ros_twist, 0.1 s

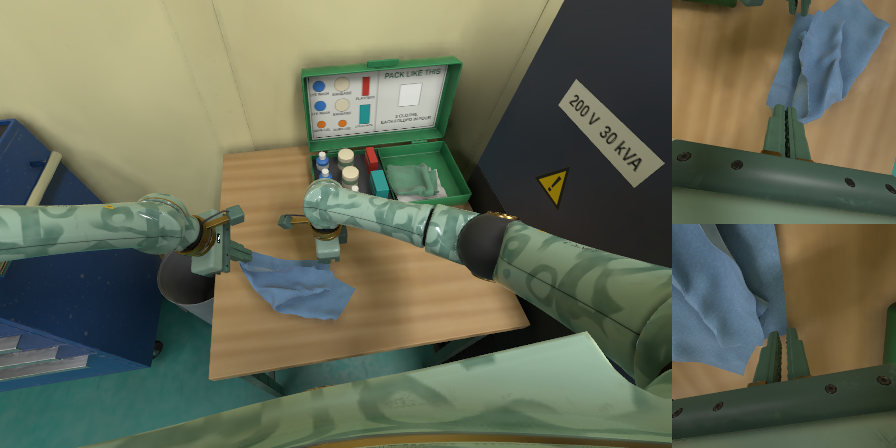R 447 -60 31, -2 1 -100, 100 -8 -2, 8. L 439 113 117, 14 -41 -90, -98 6 -18, 2. Base. Head -11 56. Camera 105 -14 687, 55 -11 -83, -20 -98 0

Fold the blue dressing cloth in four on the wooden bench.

right_twist: {linear: {x: -0.003, y: -0.004, z: 0.011}, angular: {x: 0.08, y: -0.06, z: 0.49}}
right_gripper: {position: 0.013}
left_twist: {linear: {x: 0.000, y: 0.000, z: 0.000}, angular: {x: 0.00, y: 0.00, z: 0.00}}
left_gripper: {position: 0.004}
cmd_vel: {linear: {x: 0.000, y: 0.000}, angular: {z: 0.00}}
head: {pan: 0.00, tilt: 0.00}
